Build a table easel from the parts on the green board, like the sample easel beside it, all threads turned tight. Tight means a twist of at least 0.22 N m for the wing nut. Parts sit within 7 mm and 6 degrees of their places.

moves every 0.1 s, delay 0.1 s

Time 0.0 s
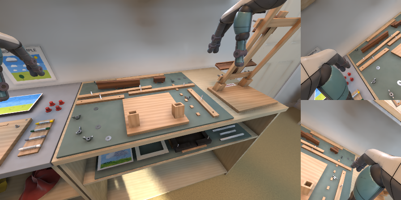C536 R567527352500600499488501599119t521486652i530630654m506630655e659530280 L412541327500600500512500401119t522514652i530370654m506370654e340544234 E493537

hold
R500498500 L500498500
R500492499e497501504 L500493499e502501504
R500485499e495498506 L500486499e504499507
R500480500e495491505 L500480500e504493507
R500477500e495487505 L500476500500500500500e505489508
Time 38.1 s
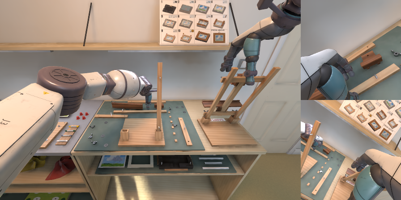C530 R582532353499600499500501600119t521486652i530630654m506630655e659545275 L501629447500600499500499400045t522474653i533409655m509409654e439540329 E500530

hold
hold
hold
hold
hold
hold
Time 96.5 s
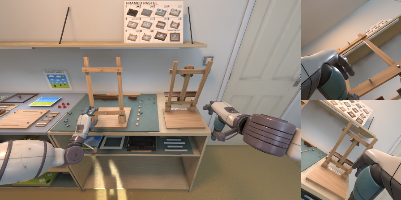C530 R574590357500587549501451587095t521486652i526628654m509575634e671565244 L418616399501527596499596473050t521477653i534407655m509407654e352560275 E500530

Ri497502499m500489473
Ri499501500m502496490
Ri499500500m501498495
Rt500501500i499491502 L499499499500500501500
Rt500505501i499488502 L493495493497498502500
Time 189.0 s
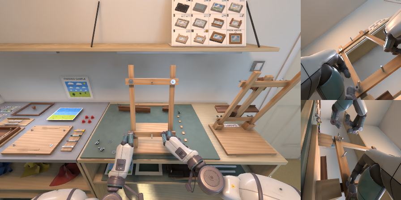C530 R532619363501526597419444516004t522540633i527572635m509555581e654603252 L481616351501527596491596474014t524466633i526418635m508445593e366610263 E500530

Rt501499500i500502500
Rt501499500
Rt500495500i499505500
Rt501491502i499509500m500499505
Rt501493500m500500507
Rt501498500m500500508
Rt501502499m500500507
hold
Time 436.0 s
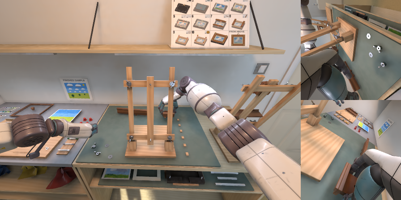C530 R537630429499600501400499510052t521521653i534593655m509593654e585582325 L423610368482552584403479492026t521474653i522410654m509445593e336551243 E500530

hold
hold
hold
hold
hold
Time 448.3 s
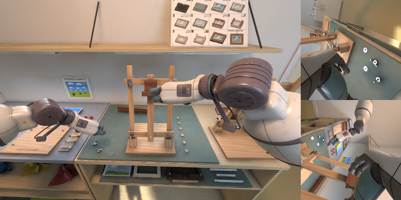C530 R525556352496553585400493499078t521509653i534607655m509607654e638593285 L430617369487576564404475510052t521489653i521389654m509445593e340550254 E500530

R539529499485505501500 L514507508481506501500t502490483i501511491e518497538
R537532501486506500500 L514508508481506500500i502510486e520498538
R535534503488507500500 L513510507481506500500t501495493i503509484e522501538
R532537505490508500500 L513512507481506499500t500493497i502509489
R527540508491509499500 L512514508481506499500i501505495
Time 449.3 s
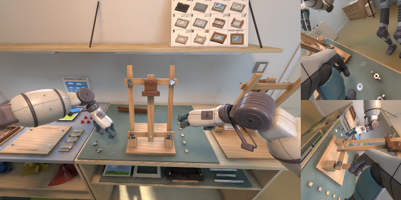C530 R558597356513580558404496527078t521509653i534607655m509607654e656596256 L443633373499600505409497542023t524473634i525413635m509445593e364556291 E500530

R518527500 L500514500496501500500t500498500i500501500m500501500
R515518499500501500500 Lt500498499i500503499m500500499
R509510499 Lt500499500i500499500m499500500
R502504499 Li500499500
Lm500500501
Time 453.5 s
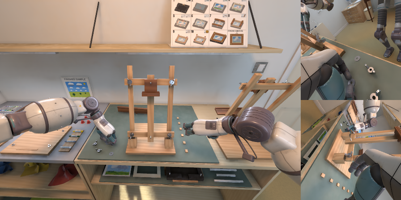C530 R565609356514581557405496530078t521509653i534607655m509607654e660597246 L443646372500600501410500544005t524461633i527426636m509446584e369563295 E500530

L500483500t501497499i501503499m500499498
L501478497504500497500t500498499m500499500
L503476493510500492500m500499502e478490479
L504474487514499489500e470492468
L506473483515499488500m500500502
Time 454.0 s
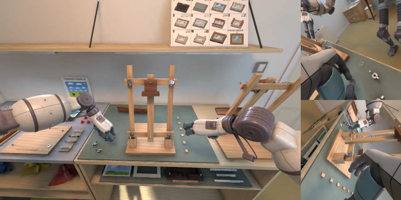C530 R565608356514581557405496530078t521509653i534607655m509607654e660597245 L444636371507599510410502544005t524461633i527426636m509445583e363559290 E500530

L509472480515499488500t501497499
L511473479515498488500t501496499i500504498
L513474479515498487500m500500499
L514475479515498487500t500495499m500500498
L514475480515497487500m500500497
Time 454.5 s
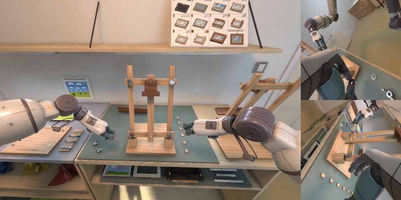C530 R565608356514581557405496529078t521509653i534607655m509607654e660597245 L450621362526589537410509542005t524461634i527426636m509445584e349558270 E500530

L515476482515497487500
L516478484515496487500
L517479485514496487500
L518479487514495487500
L519480489514495487500
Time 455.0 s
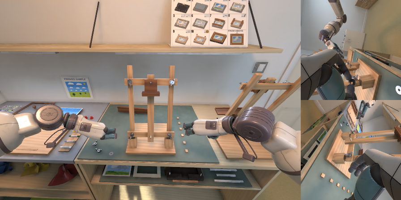C530 R565608356514581557405496530078t521509653i534607655m509607654e660597245 L459608354540569561410518539005t524461634i527426636m509445581e341558253 E500530

L521480491514494488500
L523480493515493488500
L526478496515491489500
L529477497514490490500
L528477499511491492500
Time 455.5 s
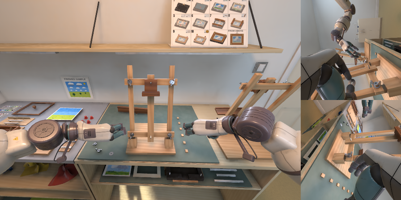C530 R565608356514581557405496530078t521509653i534607655m509607654e660597246 L471595351541542581409527532005t524461634i527426636m509445581e339562245 E500530

L522481500508493495500
L519482501506495498500t501497498i501503498e505489518
L518484501505495498500m500500501
L518484501505494499500m500500502
L521479502504493500500i500503499m500500503e509488526
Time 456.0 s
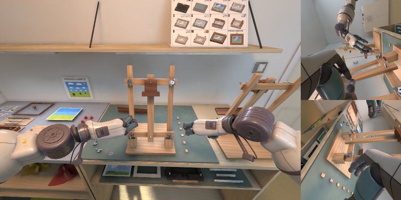C530 R565608356514581557405496530078t521509653i534607655m509607654e660597246 L482585351533528590408530524005t524461634i527426635m509445582e341560253 E500530

L523473504504493502500e513486531
L526470505504492504500e515484536
L528463507503491506500e520480542
L529457510502491508500e527473547
L529454512501492510500e530466547
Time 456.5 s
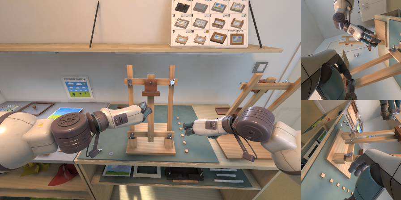C530 R565608356515581557405496530078t521509653i534607655m509607654e660597246 L494568355517524596403522512005t524461634i527426636m509445584e349552271 E500530

R501500500500500500500 L527455515500493512500e533457544
L523462521499494512500t500496498i501504498m500500499e533451537
R500500500 L517471525499495511500t500495498m500500498
L510484524499497507500m500500497
L504495519
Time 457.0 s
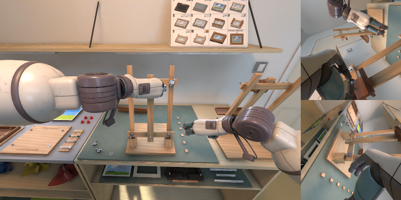C530 R565608356515581557405496530078t521509653i534607655m509607654e659597246 L505549365502525597400501501005t524461633i527426636m509445583e365530292 E500530

L500500511
L499500503501500500500t500497499i500503498
Lm500500502
L501500499500500500500m500500503
hold
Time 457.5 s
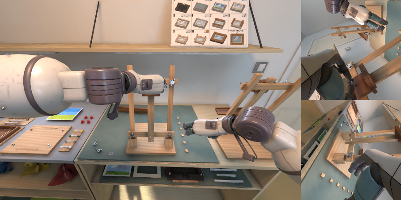C530 R565608356515581557405496530078t521509653i534607655m509607654e660597246 L506549369501525597400500501005t524461634i527426635m509445582e368528294 E500530

Lm500500502
L499500502
L499501508
L500501513
L500501510
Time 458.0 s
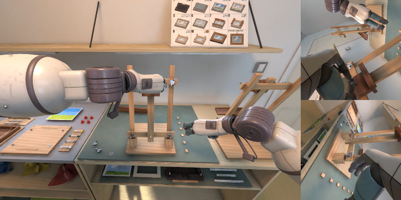C530 R565608356515581557405496530078t521509653i534607655m509607654e660597246 L506549371501526597400500501005t524461634i527426635m509445585e368528294 E500530

hold
hold
hold
hold
hold
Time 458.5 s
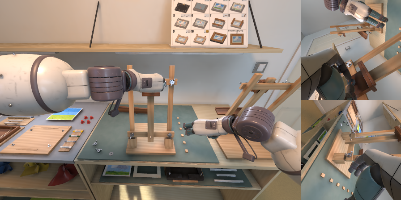C530 R565608356515581557405496530078t521509653i534607655m509607654e660597246 L506549373501526597400500501005t524461634i527426635m509445585e369528295 E500530

L501500500499500500500
L501500500
L500500502
L500501503
L500501504
L500501504
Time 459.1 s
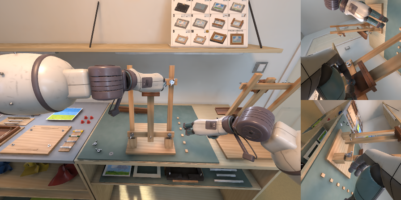C530 R565608356515581557405496530078t521509653i534607655m509607654e660597246 L506549374501527596400500501005t524461634i527426635m509445585e369528295 E500530

L500501502
hold
hold
hold
L500501503
L500502505
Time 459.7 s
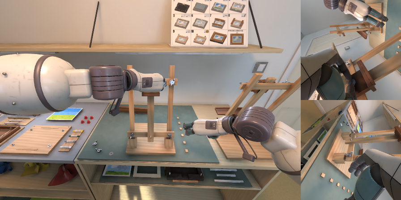C530 R565608356515581557405496530078t521509653i534607655m509607654e660597246 L506550374501527596400500501005t524461634i527426635m509445585e369528295 E500530

L500501504
hold
hold
hold
Lt500498499i500502499
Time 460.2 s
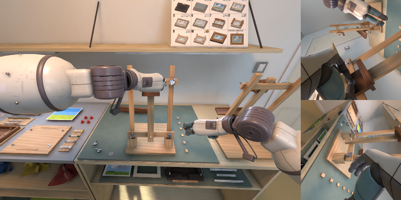C530 R565608356515581557405496530078t521509653i534607655m509607654e660597246 L506550376501527596400500501005t524461634i527426635m509445585e369528296 E500530

Lt500499500i500501500
L500501500t500501500i500499500
hold
Lt500502500i500498500
Lt500504500i499495500m500500502
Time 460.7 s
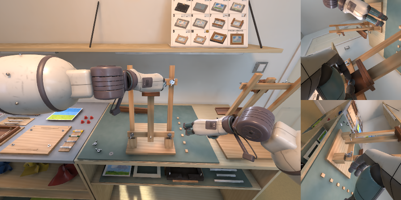C530 R565608356515581557405496530078t521509653i534607655m509607654e660597246 L506550376501527596400500501006t524462634i527425635m509445585e369529296 E500530

Lt500506500i499492500m500500504
Lt501508500i499490500m500500506
Lt500505500m500500505
Lm500500504
hold
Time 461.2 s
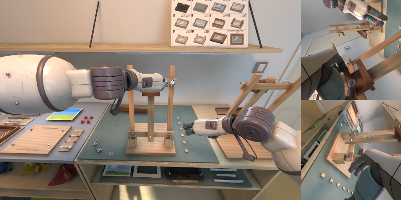C530 R565608356515581557405496530078t521509653i534607655m509607654e660597246 L506550376501527596400500501019t524470634i526414635m509446591e369529296 E500530

hold
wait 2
L500498494
L500494481e497491495
L500493476e498492495
L500495485
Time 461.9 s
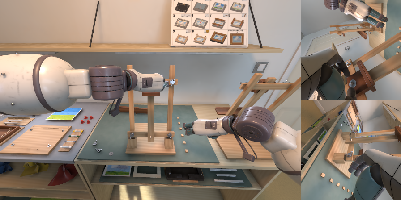C530 R565608356515581557405496530078t521509653i534607655m509607654e660597245 L506549372501527596400500501020t524470634i525414635m509446593e369527294 E500530

hold
hold
hold
hold
hold
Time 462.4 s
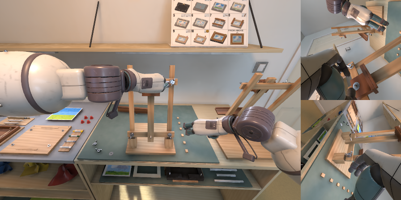C530 R565608356515581557405496530078t521509653i534607655m509607654e660597245 L506548369501527596400500501020t524470634i525414635m509446593e368526294 E500530

L500500498
L500500499
hold
hold
hold
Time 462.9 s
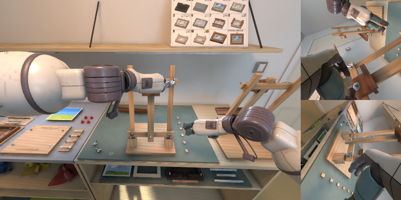C530 R565608356515581557405496530078t521509653i534607655m509607654e660597246 L506548368501527596400500501020t524470634i525414635m509446593e368526294 E500530

L493501493496500498500t501498500i500502500
L485503487491501495500t501499500i500501500
L475503482488501493500t501495498i501505498m500500499
L468504482485500492500t500499500i500501500m500500501
L465508484483499491500t500499499i500502499m499500500e470499462
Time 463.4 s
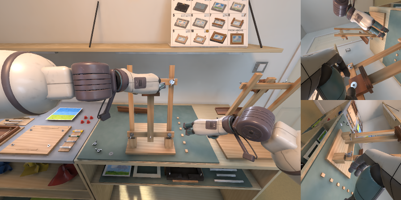C530 R565608356514581557405496530078t521509653i534607655m509607654e660597245 L500549363503537593400506501017t525468633i526416635m509445593e361527287 E500530

L465514487483498491500t500495499i501505499m500500498e473500462
L465521492483497492500t500499500i500500501m499500500
L464527495482496493500t500497499i500503499m500500499
L463531497482495494500t499502501i499498501m500500502
L464533498483494494500
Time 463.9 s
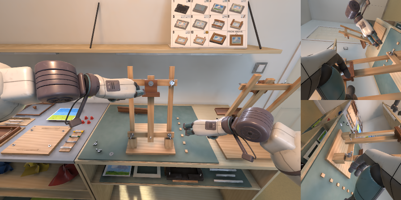C530 R565609357514581557405496530078t521509653i534607655m509607654e660598246 L482560357507562578402521493012t525464632i526419635m508446592e348530268 E500530

L465536500483493495500t500502501m500500501
L465538501483492495500
L466539502483491496500
L466540502484490496500
L466541502484490497500e494507487
